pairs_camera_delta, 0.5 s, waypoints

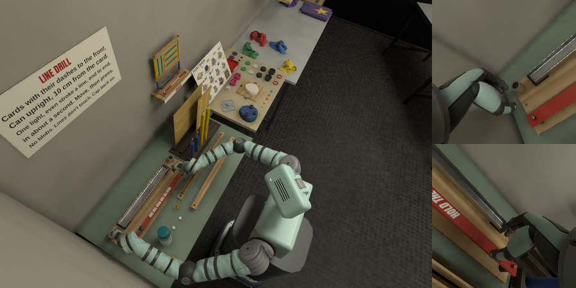R -238 179 1510, -12 52 84, -87 -46 16, 43, tips 12 11 105, 17 67 106, 3 66 105. L -477 472 1219, -12 52 85, 91 40 -12, 32, tips 13 -18 104, 18 -61 105, 3 -63 105. Base. Camera 1481, 10 -54 -84

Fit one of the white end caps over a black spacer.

R: position x=+0 y=+0 z=+0 thumb thumb_x=+0 thumb_y=+0 thumb_z=+0 index index_x=+0 index_y=+0 index_z=+0 middle middle_x=+0 middle_y=+0 middle_z=+0 | L: position x=+86 y=-68 z=+0 rotation rx=+0.3 ry=-3.7 rz=-6.9 thumb thumb_x=+0 thumb_y=+0 thumb_z=+0 index index_x=+0 index_y=+0 index_z=+0 middle middle_x=+0 middle_y=+1 middle_z=+0 | base forward=+0 left=+0 turn_left=+0.0
